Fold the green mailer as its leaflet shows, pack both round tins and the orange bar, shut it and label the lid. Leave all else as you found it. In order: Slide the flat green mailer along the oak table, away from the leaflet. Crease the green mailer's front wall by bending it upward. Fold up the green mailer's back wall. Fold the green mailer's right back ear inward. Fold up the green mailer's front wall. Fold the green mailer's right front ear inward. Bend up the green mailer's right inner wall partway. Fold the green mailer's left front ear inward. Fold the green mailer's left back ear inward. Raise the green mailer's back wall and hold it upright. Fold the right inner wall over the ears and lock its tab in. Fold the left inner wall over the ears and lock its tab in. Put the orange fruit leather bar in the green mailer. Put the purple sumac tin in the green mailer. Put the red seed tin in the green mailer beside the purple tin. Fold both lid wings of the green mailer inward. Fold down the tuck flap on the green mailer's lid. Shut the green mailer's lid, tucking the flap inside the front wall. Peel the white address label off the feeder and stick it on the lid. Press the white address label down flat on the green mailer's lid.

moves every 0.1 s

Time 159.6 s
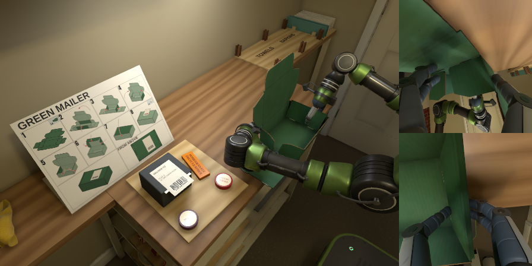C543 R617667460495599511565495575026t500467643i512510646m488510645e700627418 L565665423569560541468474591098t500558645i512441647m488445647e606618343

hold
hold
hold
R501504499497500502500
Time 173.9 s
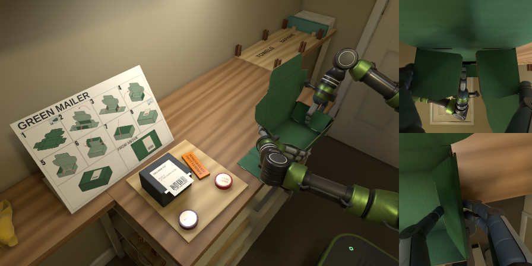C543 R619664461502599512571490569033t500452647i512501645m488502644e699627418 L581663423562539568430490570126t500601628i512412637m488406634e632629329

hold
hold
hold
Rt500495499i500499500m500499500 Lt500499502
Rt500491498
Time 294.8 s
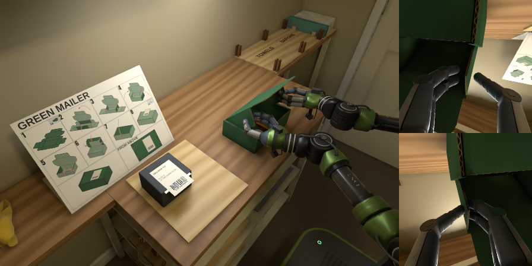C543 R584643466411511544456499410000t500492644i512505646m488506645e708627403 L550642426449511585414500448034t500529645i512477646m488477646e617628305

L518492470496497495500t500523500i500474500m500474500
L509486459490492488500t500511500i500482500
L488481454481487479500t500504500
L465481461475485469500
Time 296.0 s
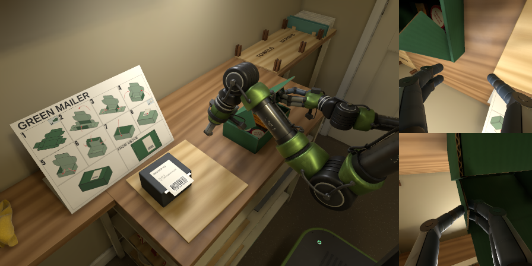C543 R583643467411511544456499410000t500492644i512505646m488506645e708627403 L521641423512583555434548443081t500550645i512452647m488452646e584624351

L489507549516533465500
L505509547521532471500
L519512545523530477500
L530514540520523484500
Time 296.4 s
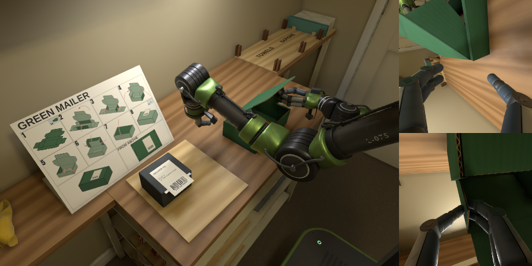C543 R583643466411511544456499410000t500492644i512505646m488506645e709627403 L521643439559559555442578478081t500550645i512452647m488452646e566612361

L538516535514515492500
L539517527508507498500
L536517518
L527513510
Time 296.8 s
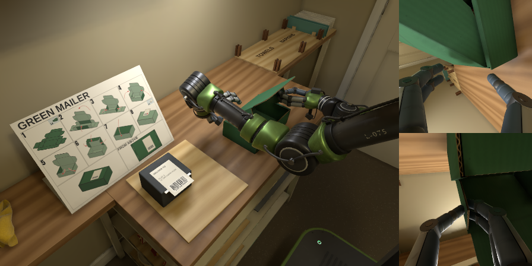C543 R584643466411511544456499410000t500492644i512505646m488506645e709627403 L532648448570548553446584495081t500550645i512452647m488452646e568612364

L516509505
hold
hold
Rt500518491i500478487
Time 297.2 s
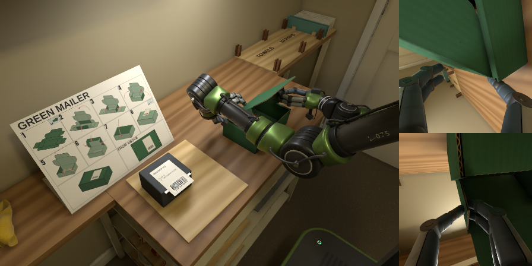C543 R584643466411511544456499410000t500492644i512505646m488506645e709627403 L536650450570548553445584496081t500550645i512452647m488452646e571614363

hold
Rt500514494i500483491m500490495 L501499498
R501500499t500505498i500494497m500497498 L501499496500499500500
Rt500499500i500501500m500501500 L501499494500498500500
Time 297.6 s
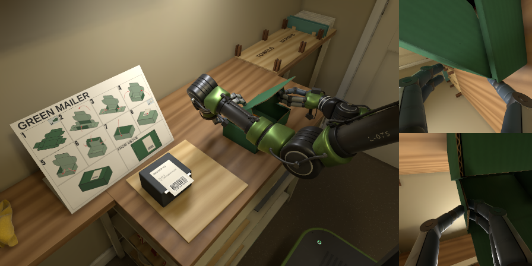C543 R584643466411511544456499410000t500491644i512506646m488507646e709627403 L536651449569548553446584495081t500550645i512452647m488452646e571614363

R501500498500499500500t500498500i500502500m500502500 L501500494
R501499497t500497500i500503500m500503500
R502499497500498500500t500496500i500504500m500504500
R502499497t500486500i500515500m500513500 L501499499
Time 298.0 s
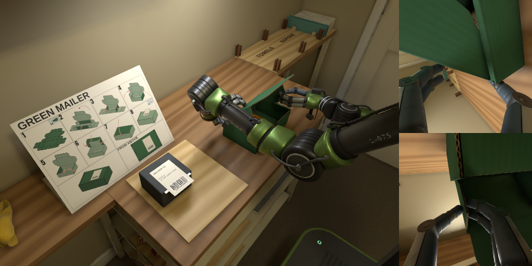C543 R584643466410511543457499410006t500487644i512510646m488511646e709627403 L536651448569548554446584495082t500550645i512451647m488452646e572615362

R504499496t500482501i500516500m500515501
R508498493t500488501
R518496484500500501500t500496501
R526493474497501503500
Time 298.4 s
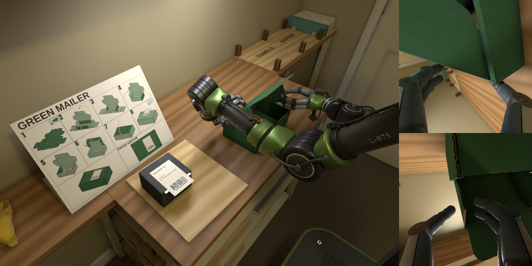C543 R586643464410511542458499409034t500473645i512524646m488523647e712626403 L536651448569548554446584494082t500550645i512451647m488452646e572615362

R526488464488505510500
R520483457478508518500m500501500
R511480454469511523500
R505479454464512525500
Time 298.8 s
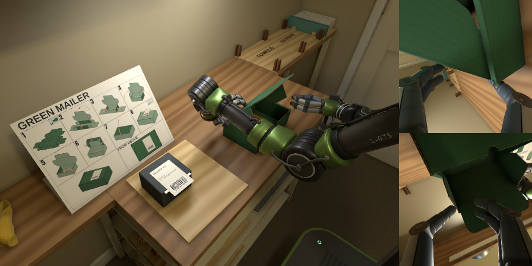C543 R593637450413504548453470417034t500474646i512525646m488525647e720624410 L536650448569548554446584495082t500550645i512451647m488452646e572615362

R499478455460512525500
R495477457458510524500
R490475459456508523500
R486474461455506522500
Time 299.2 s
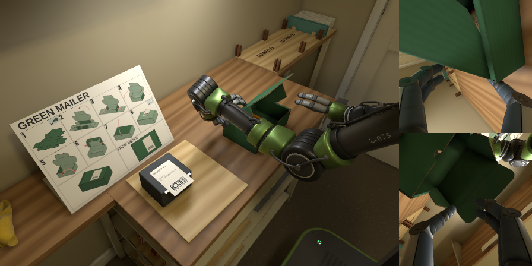C543 R591630437417505556460425447034t500474646i512525646m488525647e714626417 L536651448569548554446584495082t500550645i512451647m488452646e572615362

R481473465454504519500
R477472469453501517500 Li500501499
R470471474452497514500
R465470478452493512500
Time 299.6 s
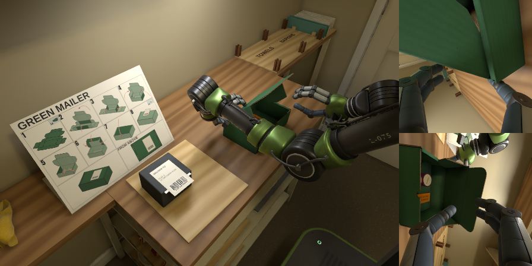C543 R583621427416518551476403494034t500474646i512525646m488525647e705628415 L536651448569548554446584494082t500550645i512451646m488452646e572615362

R459469482452489509500
R457469485455485507500
R467475490468487505500 Li500501501
R482484494
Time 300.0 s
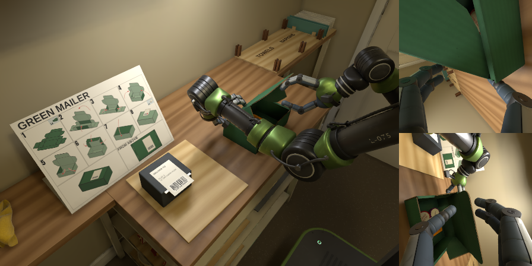C543 R570613423409530529481408535034t500474646i512525646m488525647e689631410 L536651448569548554446584494082t500550645i512451646m488452646e572615362

Li500501501
hold
hold
hold
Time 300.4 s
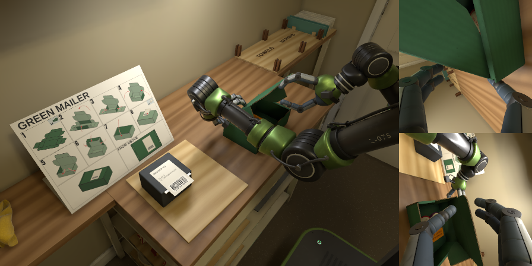C543 R570612422408530526481409537034t500474646i512525646m488525647e687631410 L536650448569548554446584495082t500550645i512451647m488452646e572615362

R489498508496502498500t500505500i500495500m500495500 L501500499500499499500
R478498516493503496500 L500500499499499498500
R473504521492504495500t500505500m500495500 L500500499498499497500
R474511521494503495500t500505500i500495500m500495500 L499499499498499497500
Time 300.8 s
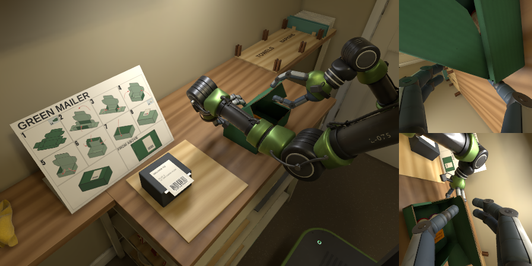C543 R563613427410535527479413544024t500479646i512520646m488520647e679631410 L536651448570547554448585493082t500550645i512451647m488452646e572615362

R482514515t500505500i500495500m500495500 L500499499498499497500
R489511510t500505500i500495500m500495500
R496507504500499500500t500505500i500495500m500495500
R499504501501499501500t500505500i500495500m500495500
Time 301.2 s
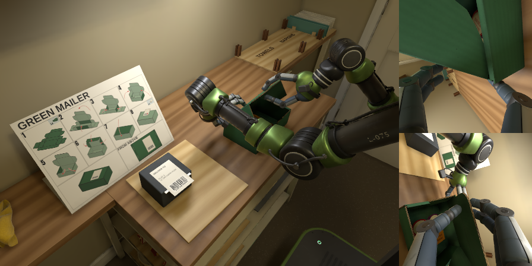C543 R559617430411537527477414546013t500485646i512515647m488515647e674630411 L536651448570546554450586491081t500550645i512451647m488452646e571614362

R501502499502499501500t500505500i500495500m500495500
R502501499502499501500t500505500i500495500m500495500
R502501499502499501500t500505500i500499500m500494500
R502501499503498501500t500505500i500501500m500500499
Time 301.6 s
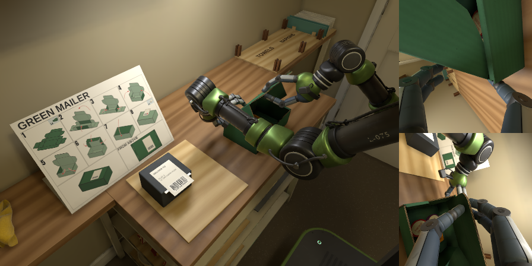C543 R559617430410536526478413543004t500491646i512512647m488511647e676630411 L536651448570546554450586491081t500550645i512451647m488452646e571614362

R504504497507496502500t500501499i500498499m500498499
R507507495512494502500t500506497i500493498m500493497 L501499499501500501500
R510512492516494505500t500514492i500485494m500486494 L502499499501501502500
R512517491520495507500t500521487i500480491m500480491 L502499499502501503500
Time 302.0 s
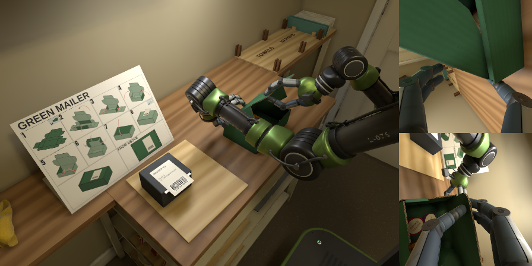C543 R561619429408531525478408533000t500493644i512511647m488509646e681631410 L536651448570546554449586492081t500550645i512451647m488452646e571615362

R512522490523496510500t500520488m500483492 L502499499
R512525491525497512500i500481491 L502500499502501503500
R510528492526500513500t500517490
R507530494527503513500i500480490 L501501499501502502500
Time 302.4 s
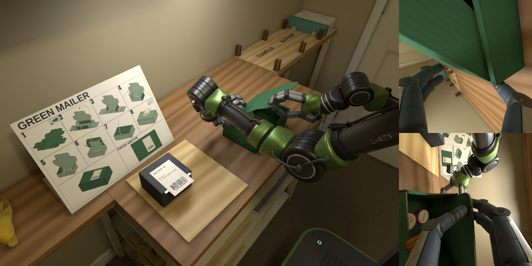C543 R565626426405510529490401504000t500496642i512512647m488508646e696630409 L536650448569548555446584494082t500551645i512451647m488452646e572615361

R503529496525507513500t500517491i500479490 L502501499
R499528499522510512500 L502501499500501501500
R495526501519512512500t500514493i500476489
R491525503515513512500 Lt500497501
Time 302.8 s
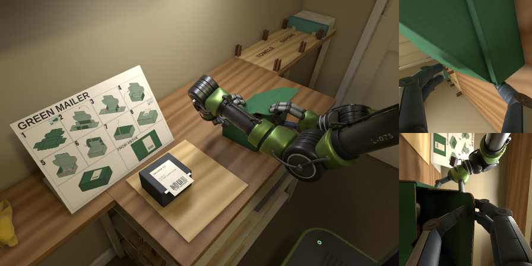C543 R565633426409489539503402480000t500498641i512514647m488509646e702629412 L536650448568549554444583496085t500553645i512451647m488452646e572615362

R489523504512513511500t500514492i500478491m500482492
R488520505509512510500 Lt500494501
R491512504505509507500
R495507503t500517489i500481492 Lt500494500
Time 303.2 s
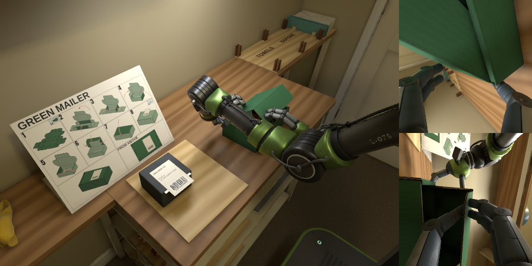C543 R562639427415475547511405470000t500495643i512511646m488509646e697630412 L536651448568549554444583496082t500551646i512451647m488452646e572615361

Rt500519488i500483493
hold
hold
hold
R500503502496501499500t500510494i500491497m500491496
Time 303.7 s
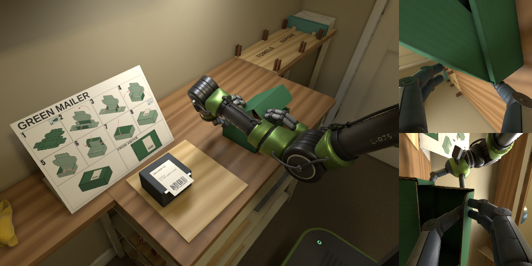C543 R562639427416474548512405470000t500495643i512511646m488509646e696630412 L536651448568549554444583496082t500550645i512451647m488452646e572616361

R501505502492501499500t500501500i500499500m500499500 L503500499500500499500
R501507503489501498500t500499500i500501500m500501500 L502500499500500500500t500495500
R501508503487502497500t500498500i500503500m500502500
R500508503486503495500t500497500i500503500m500502500 L502500500500500501500
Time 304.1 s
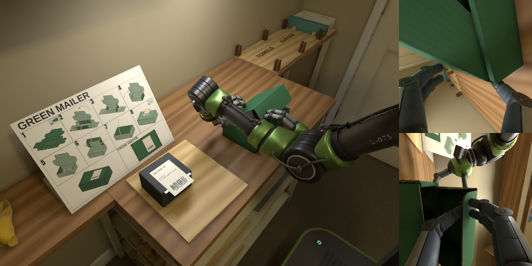C543 R562641427416480550510403478005t500492644i512514646m488514647e696630412 L536651448568549554444583496081t500549645i512451647m488452646e572616361

R499507503484503494500t500490500i500507500m500505499
R498505503483504491500t500481501i500517499m500513498 L501499500501500501500t500497500
R497504502483504489500t500477501i500523499m500519497 L501499500501500501500
R497503501483504486500i500523499m500517498
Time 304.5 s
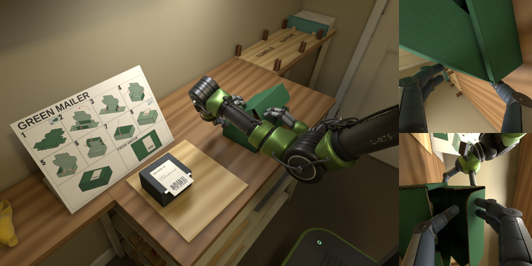C543 R562643428417496556502400495036t500476645i512529646m488529646e694630411 L536651448568549555443582497080t500548645i512451647m488452646e573616361

R498503501484503485500i500518499m500513499 Lt500498501
R498502500485503485500i500504501 Lt500499501i500499500
R499501500486503485500t500498500i500494501m500501500 Lt500500501
R499501500487503485500i500490501m500497501
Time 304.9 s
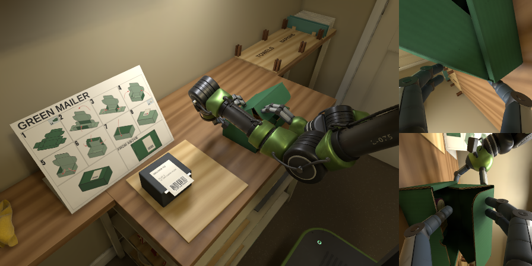C543 R562644428420517557486402511059t500467645i512543646m488543644e689631410 L536651448567549555443582497080t500548646i512451647m488452646e573616361

R499500500487503485500i500488501m500494502 Lt500501500
R500501500487503484500i500487501m500492502
R500501500487503484500i500486500m500491502 Lt500501499
R501501499488503484500i500486499m500491501
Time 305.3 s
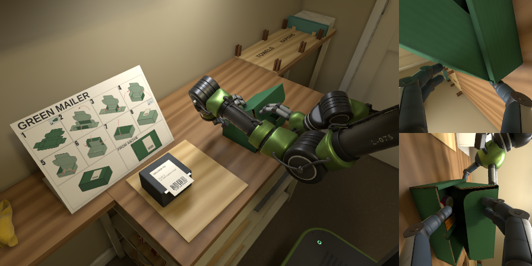C543 R562644428426537556472407524054t500466645i512536647m488539646e681631409 L536651448567549555442582497081t500549646i512451647m488452646e573616361

R501500499489502485500i500489499m500491501
R500499499491502488500i500500499m500491500 Li500501500
Ri500505500m500492500 Lt500501500
hold
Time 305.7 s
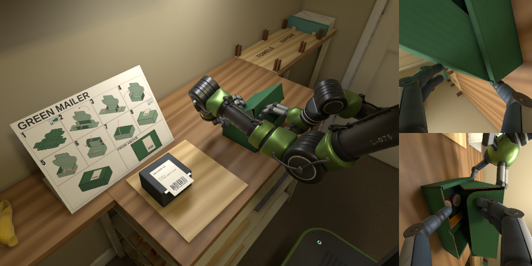C543 R563645427433551554461414534047t500466645i512529646m488532647e674630409 L536651448567549555442582498081t500549645i512451647m488452646e573616361

hold
R500500501i500502500
Rm500500499 Lt500501500
R500500502499499499500i500502501m500501500 L501500499500499500500
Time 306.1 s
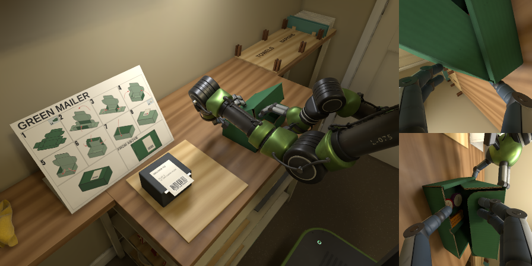C543 R563645427434553553460415534047t500466645i512532646m488529646e674630409 L536651448567549555442582498081t500550645i512451647m488452646e573616361

R501500504498497497500m500502500 L501500500500498501500t500501500
R503501505496497496500i500503501m500503500 L502501500500498502500
R504504505495497495500m500503500 L503501500501499504500
R504507502495499495500m500503500 L504502499502501506500t500501500
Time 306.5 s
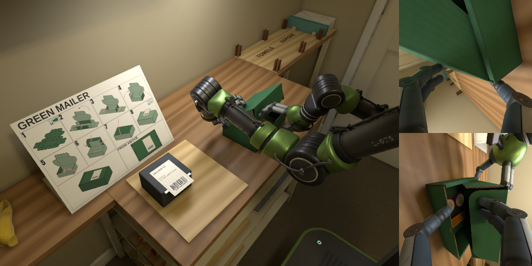C543 R564646428434557549455418536049t500466645i512533646m488531646e673630409 L536651448565550556440580497082t500550645i512450647m488452646e574617360

R505510500495500494500m500503501 L505503498503503509500i500501500
R505513499496500495500i500502501m500503501 L506504498503505511500
R505515498496500495500m500504501 L506504497504506512500
R506515497 L506505497503506511500t500499500i500502500
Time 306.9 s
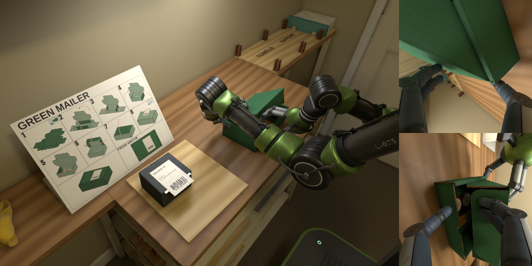C543 R565650427437563546451422539049t500466645i512533647m488532647e673630410 L537652448562555556432573503083t500551645i512450646m488452646e577619358

R506515497 L506505497503506511500i500503500
R506514497499501499500 L505505497502505510500
R506512496i500503501m500504501 L505505497502505509500i500504500
R506510496 L505505497501504508500
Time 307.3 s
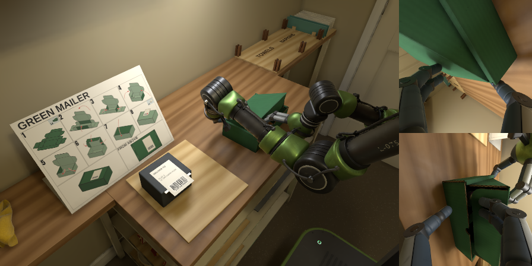C543 R567655425438564545450423540049t500466645i512533647m488532647e675630409 L538653447559560554426567508082t500550645i512449646m488452646e580620357

R505509496m500505500 L504505497501504507500i500504500
R505506496 L504506497500504506500
R506504496 L503505497500504506500i500505501
R509499493i500504500 L503506497500504506500
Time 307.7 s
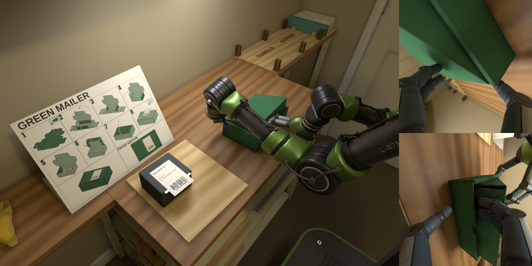C543 R569657424438564545450423540050t500466645i512533647m488533646e678630409 L538654447558563552422562511082t500550645i512450646m488452646e581621356

R514492489 L503506497500503506500
R518487485m500504501 L503507498500503506500
R522485483i500499499m500499500 L503507498500503507500i500506500
R519487485m500497500 L503507498500504507500
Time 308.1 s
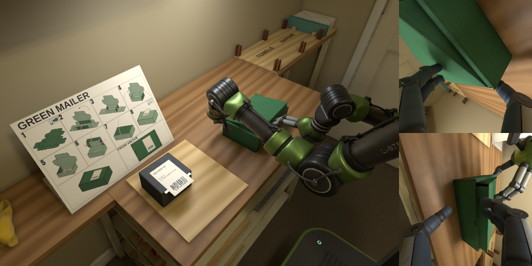C543 R575653419438564545450423540052t500466645i512535647m488536647e682631409 L539656446555566550419558513082t500550645i512450647m488452646e582622356

R513491491i500498500 L503508498
L502508499500503505500
Ri500499500 L502508499500502504500i500506501
L501507499500502504500
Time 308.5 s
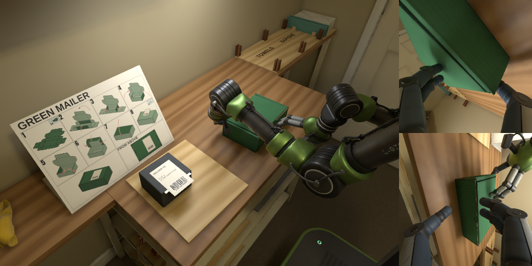C543 R577652418438564545450423540050t500466645i512534647m488534647e683631410 L539658446554569549417554515082t500550645i512451647m488452646e584622355

L501505499
hold
hold
L501503498
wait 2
R503492513490508501500t500495501i500505500m500504500 L488489491t500491500i500501500m500509500
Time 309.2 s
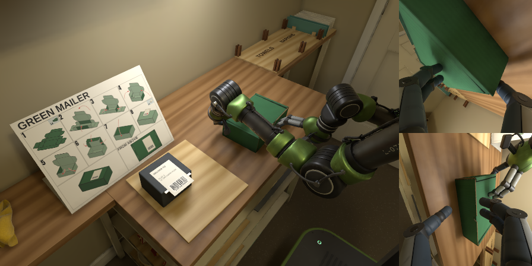C543 R577652418438564545450423540050t500466645i512533646m488534647e683631410 L539659446553569548417553516082t500550645i512451647m488452646e584622355

R505484526479517502500 L474477483t500488500i500500499m500512500
R506477537471524503500t500496500i500504500 L460468472t500488500i500499500m500512500
R506476541469526504500 L455468463t500488500i500498500m500512500
R506477542468527505500 L456470454501497499500t500488500m500512500
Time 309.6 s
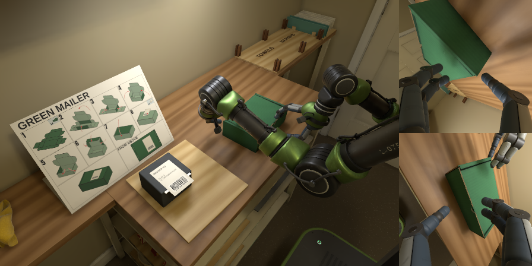C543 R578647426444572541461434564058t500461646i512537646m488537647e680631410 L531652441553570548416552516065t500538646i512451647m488463647e579621355

R506478542469528505500 L460472449501492497500t500488500m500512500
R505479541468528505500 L471473444503481493500t500498500i500503500m500501500
R505480541468527504500 L481475441504471489500t500494498i500509500m500504499
R504482542467526503500 L490478439505463485500t500496500i500507500m500504500
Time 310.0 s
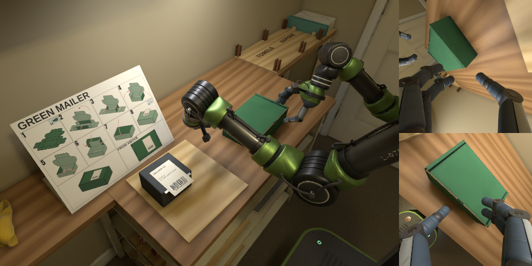C543 R580640441452583527492465593059t500461645i512537646m488537647e675630414 L517643422548565559418557503049t500528645i512453647m488472646e576622347

R503483543466525502500 L494480439506460484500i500512500
R502484545464523500500 L496483440507458483500i500512500
R501486548463520499500 L495485441508458484500i500512500m500502500
R501487550462518498500 L495488443509458484500i500512500
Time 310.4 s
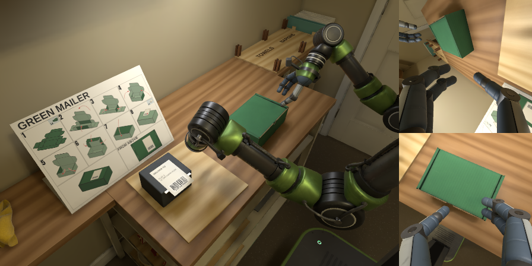C543 R581636454455589505518504598059t500461645i512537646m488537647e668628423 L514636403526553581436572473035t500524646i512466647m488477647e586627336

R501489552461517498500 L494490444509458484500
R500491554461516499500 L493494445509457484500t500494498i500503499m500505499
R499494557460515501500 L492497446510457485500t500500499i500503500m500501500
R497496559461515505500 L491500448510457485500t500501500i500504500
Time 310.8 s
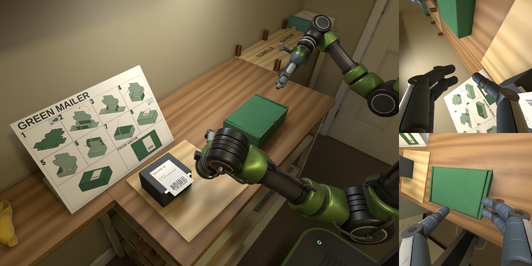C543 R580633471455585474535544583059t500461645i512537646m488537647e662624437 L511634386493543590467584458027t500521644i512473646m488480646e599630330

R496497559462516507500 L489503449511458486500m500498500
R495499558463518510500 L488505450512458486500i500503500m500498500
R495500555466518510500 L487507451512457486500
R497500540475514508500 L486509452512457486500i500501500
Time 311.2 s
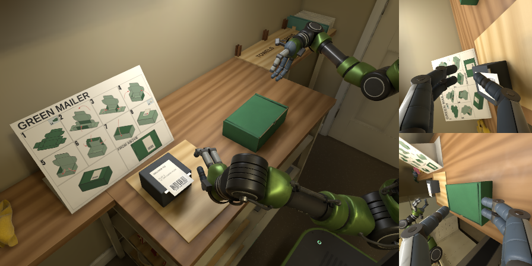C543 R578632489441564451541576549059t500461645i512537646m488537647e661618451 L506635370457536583501592461029t500523645i512477647m488478646e610631328

L486510454512459487500
L490508466509470491500
hold
hold
